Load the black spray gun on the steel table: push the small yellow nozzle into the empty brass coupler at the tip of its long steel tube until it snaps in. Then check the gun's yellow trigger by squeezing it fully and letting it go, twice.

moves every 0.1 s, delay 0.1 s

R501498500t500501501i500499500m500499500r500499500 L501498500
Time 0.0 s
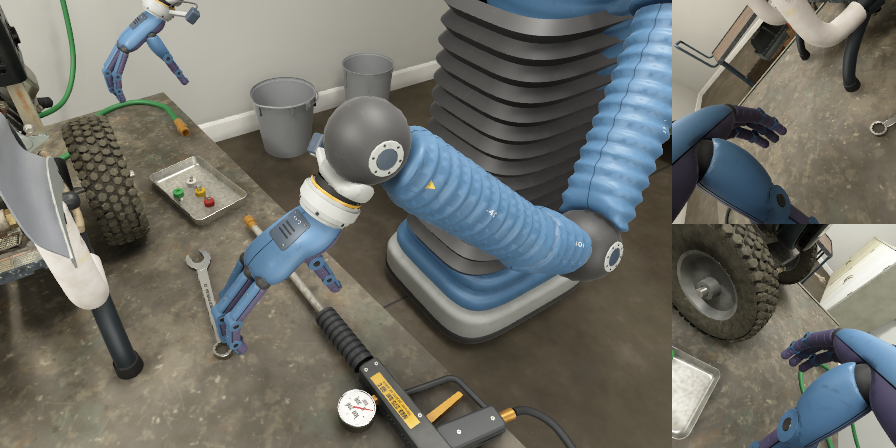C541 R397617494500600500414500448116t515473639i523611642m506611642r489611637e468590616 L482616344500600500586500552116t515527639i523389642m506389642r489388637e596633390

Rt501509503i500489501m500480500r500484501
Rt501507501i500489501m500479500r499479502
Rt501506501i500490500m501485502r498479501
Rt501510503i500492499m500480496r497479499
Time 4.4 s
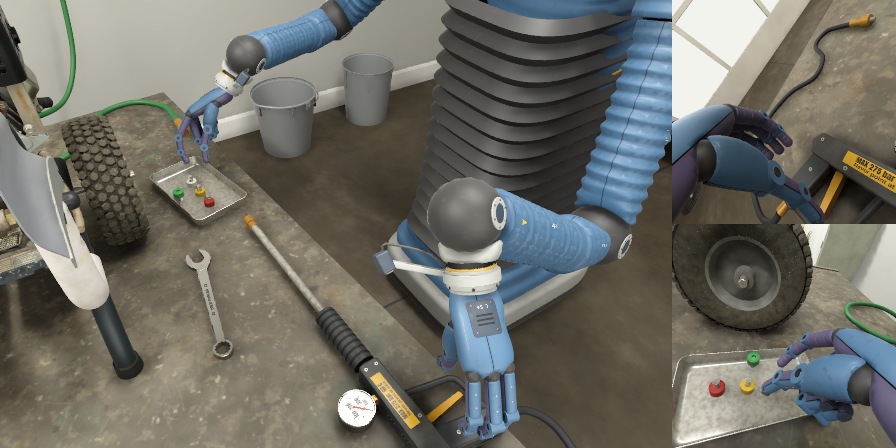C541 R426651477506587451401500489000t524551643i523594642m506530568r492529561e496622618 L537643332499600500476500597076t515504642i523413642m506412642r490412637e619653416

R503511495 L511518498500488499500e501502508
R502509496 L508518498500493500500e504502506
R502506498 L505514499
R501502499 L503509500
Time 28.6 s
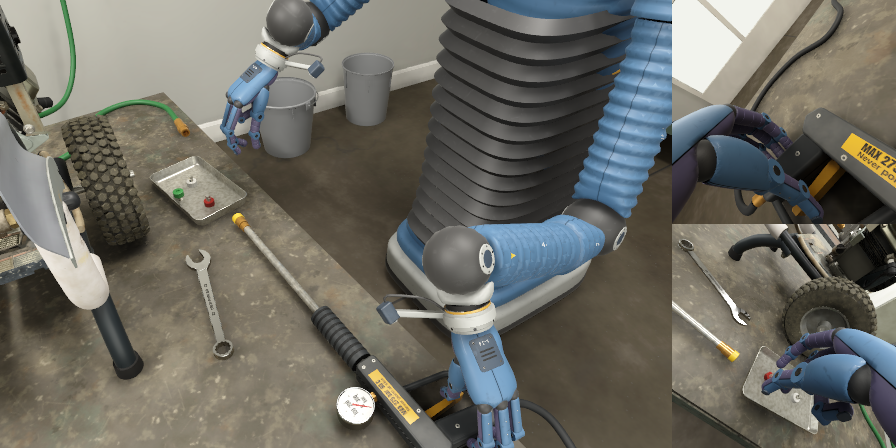C541 R457630463499600502417500444014t524551642i523592642m501567644r492529561e478616592 L542661332500600500461500592064t516501643i523421642m506421642r489422638e622656426

Lt498494502i500499500m500498500r500497500
Lt498497501i500495500m500494500r500493500
Lt498501499i500491499m500490499r500489499
Lt498503499i500490499m500490499r500490499
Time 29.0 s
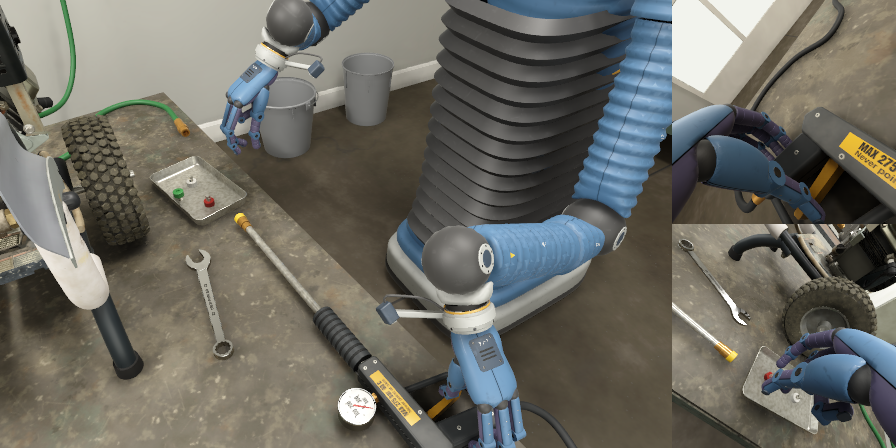C541 R457630463499600502417500444014t524551642i523592642m501567644r492529561e478616592 L542661332500600500461500592070t516502643i523418643m506417643r489418638e622656426

Lt499504499i500495500m500496500r500496500
Lt499503499i500500501
Lt500502499i500502500m500502500
Lt501500500r500501500
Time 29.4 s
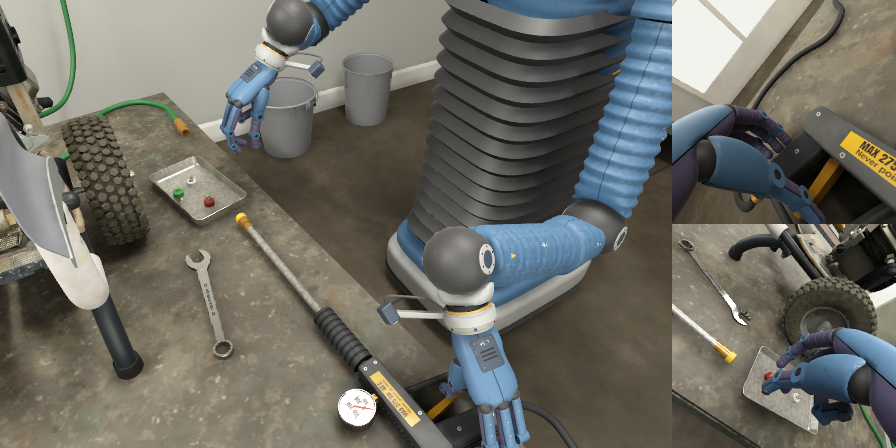C541 R457630462499600502417500444014t524551642i523592642m501567644r492529561e478616592 L542661332500600500461500592081t514507641i523411642m506410642r489410637e622656426

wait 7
L501499500
hold
hold
Li500501500r500501500
Lt500497500i500504500m500504500r500504500
Lt500493501i500508500m500508500r500508500
Lt500499500i500510500m500510500r500510500
Lt500502499i500510500m500510500r500510500
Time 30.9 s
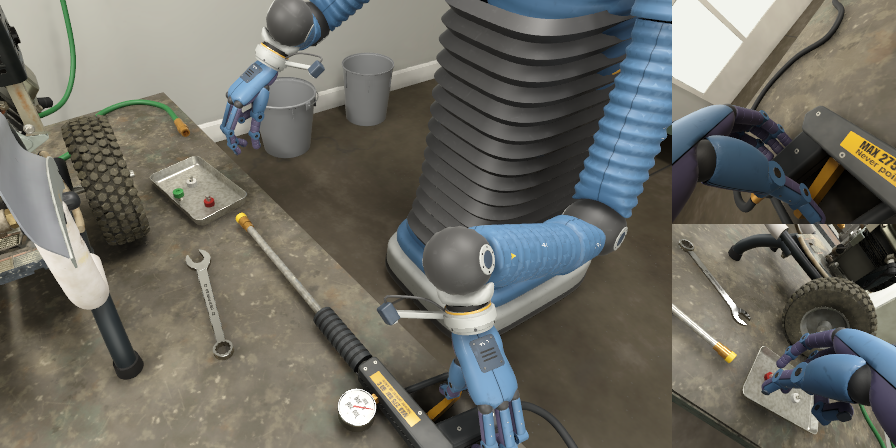C541 R457630462499600502417500444014t524551642i523592642m501567644r492529561e478616592 L542661332500600500461500592074t515504642i523415642m506415642r489415637e622656426

Lt500488503i500505500m500502500r500501500
Lt500466505i499513498m500504499r500503499
Lt501446502i498522494m500509497r501505499
Lt502449500i498526493m500513496r501507499
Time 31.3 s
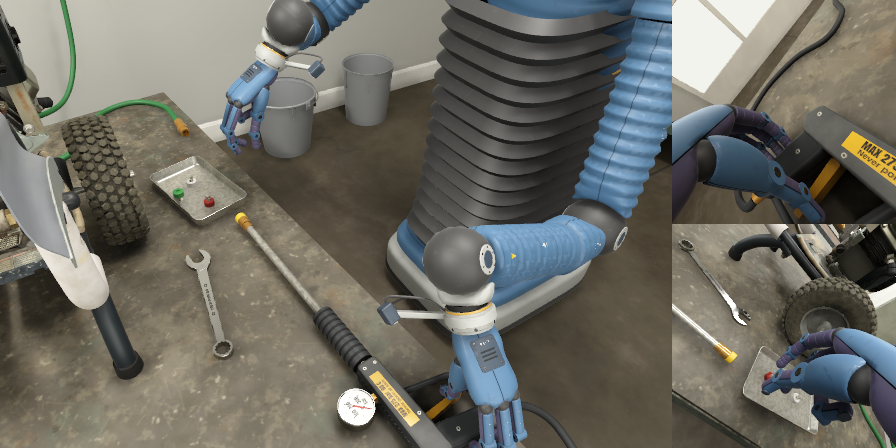C541 R457630462499600502417500444014t524551642i523592642m501567644r492529561e478616592 L542661332500600500461500592059t514494645i523420642m506420642r489420637e622656426

Lt505454497i498532491m500519495r500509498
Lt506455496i497533491m500520495
Lt506455496
Lr500508499
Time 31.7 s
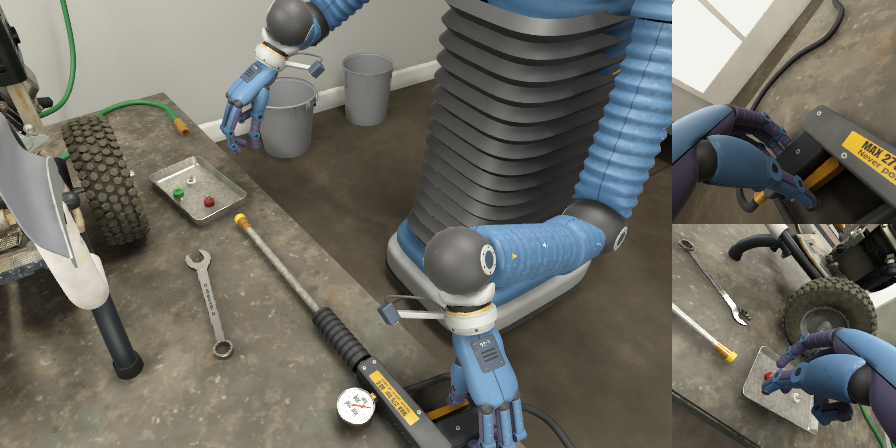C541 R457630462499600502417500444014t524551642i523592642m501567644r492529561e478616592 L542661332500600501461499592051t513488646i523423642m506422642r489422637e622656426

Lm500517495
hold
L501499500i498530491r500508499
hold
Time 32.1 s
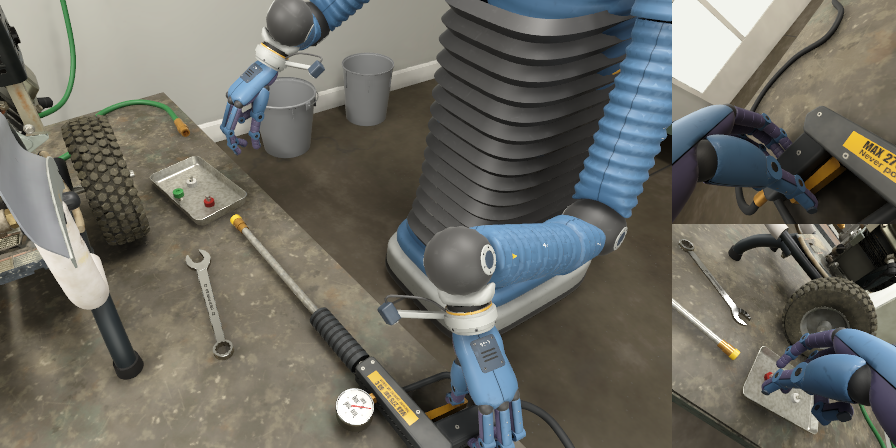C541 R457630462499600502417500444014t524551642i523592642m501567644r492529561e478616592 L542661332500600501461499592051t514490645i522423642m506423642r489424637e622656426

Lt503476501i499515497m500508498r500504499
Lt499500500i499500500m499500500r500499500
Lt499500500i499499500m500499500
Lt500499501r500499500
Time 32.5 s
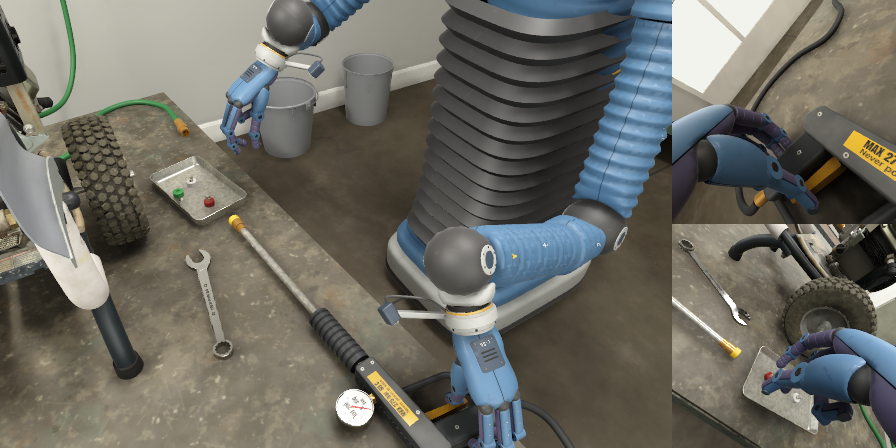C541 R457630463499600502417500444014t524551642i523592642m501567644r492529561e478616592 L542661332500600501461499592059t514496644i522422642m506422642r489423638e622656426

Li500501500m501500500r500500499
Lt499493502i500501500r500500499
Lt498495501i500497500m500497500r500496499
Lt498500499i500494499m500493499r501492500
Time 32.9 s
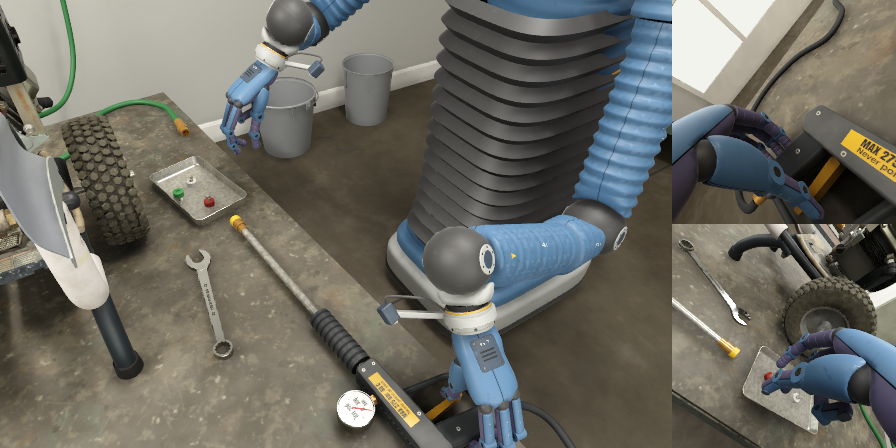C541 R457630463499600502417500444014t524551642i523592642m501567644r492529561e478616592 L542661332500600500461500592067t515501643i522419643m506419643r489420637e622656426

Lt498504499i501490499m500489499r501489500
Lt499505498i501491499
Lt499505499i500497500m500498500r500498500
Lt500503499i500502500m500502500
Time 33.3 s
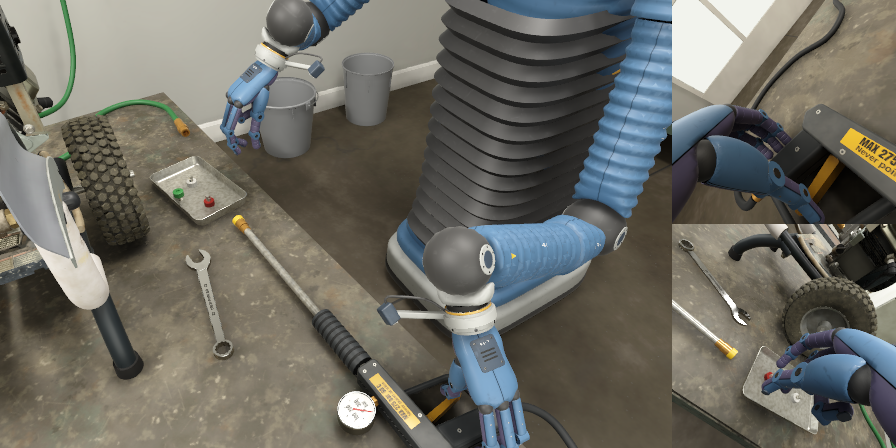C541 R457630462499600502417500444014t524551642i523592642m501567644r492529561e478616592 L542661332500600500461500592081t514505642i523409642m506409642r490409637e622656426

Lt501500500i500503501
Lr500501500
hold
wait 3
L501488500
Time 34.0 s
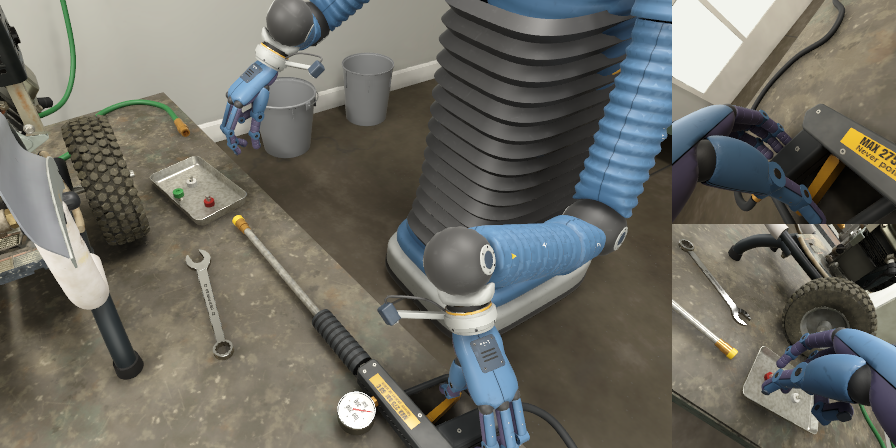C541 R457630462499600502417500444014t524551642i523592642m501567644r492529561e478616592 L542661332500600500461500592081t515506642i523411642m506410642r490410637e622656426

L501476501e496497490
L503465502
L506459503
L509458505
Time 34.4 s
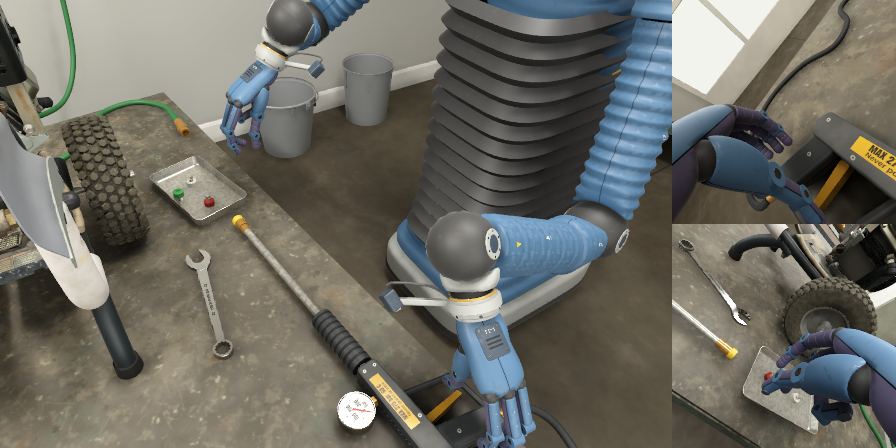C541 R457630462499600502417500444014t524551642i523592642m501567644r492529561e478616592 L543651333500600500461500592081t515506642i523411642m506410642r490410637e620655421

L510460506
L510467505
L509473505
L508481504e489499503
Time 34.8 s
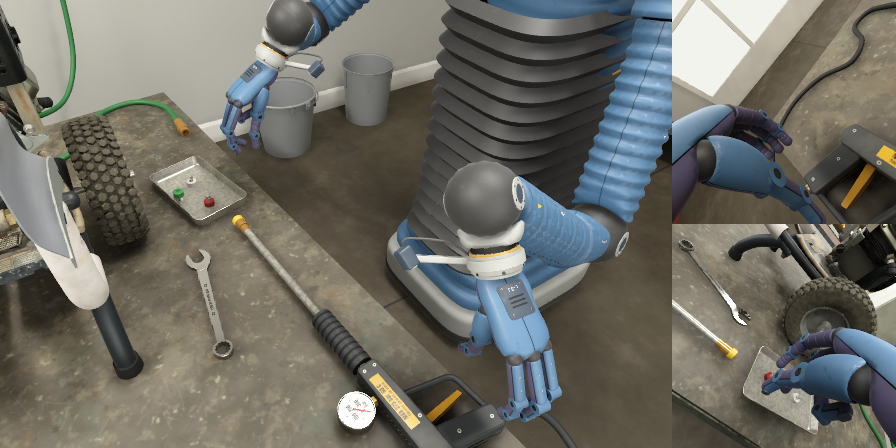C541 R457630462499600502417500444014t524551642i523592642m501567644r492529561e478616592 L546637335500600500461500592081t515506642i523411642m506410642r490410637e619653418

L506486503e485501510
L502492502e489501507
hold
L501499500
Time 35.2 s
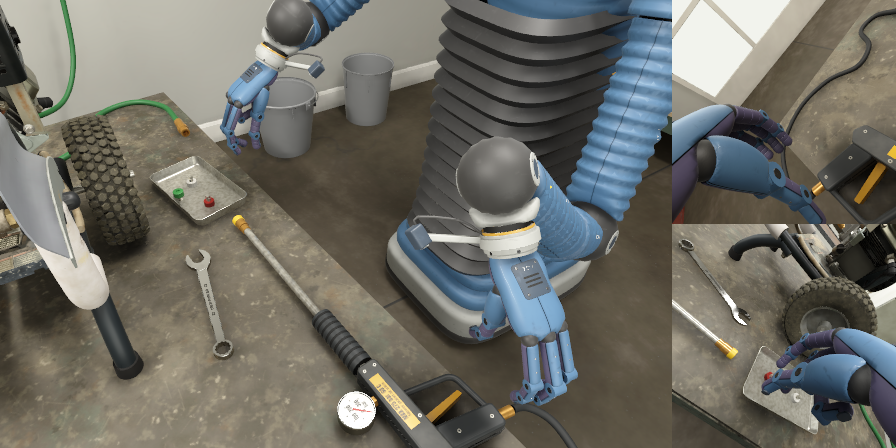C541 R457630463499600502417500444014t524551642i523592642m501567644r492529561e478617592 L548631336500600500461500592081t515506642i523411642m506410642r490410637e614653420

hold
hold
hold
hold
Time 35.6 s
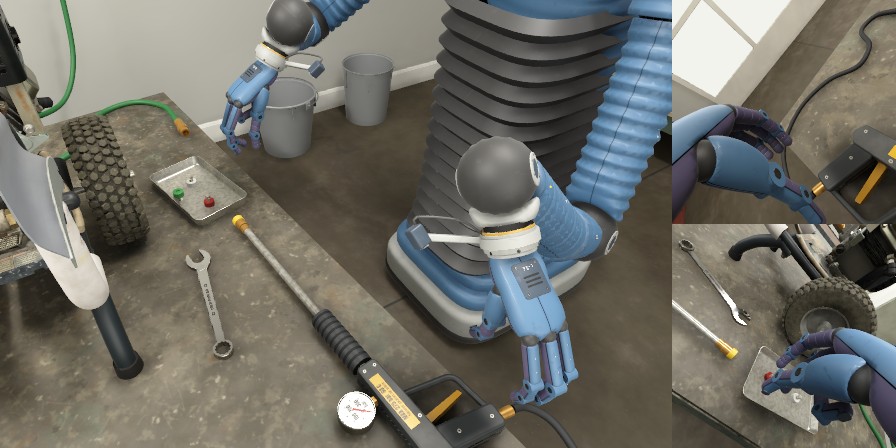C541 R457630462499600502417500444014t524551642i523592642m501567644r492529561e478617592 L549631336500600500461500592081t515506642i523411642m506410642r490410637e614653420

hold
hold
hold
hold
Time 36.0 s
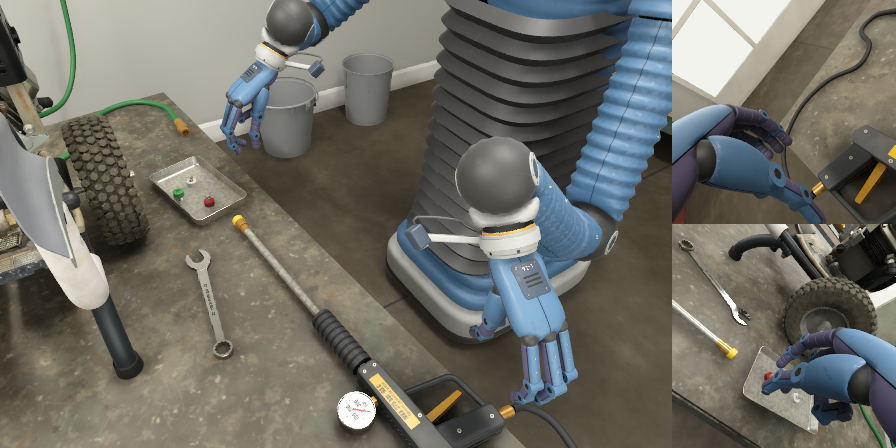C541 R457630462499600502417500444014t524551642i523592642m501567644r492529561e478617592 L549631336500600500461500592081t515506642i523411642m506410642r490410637e615653420

done
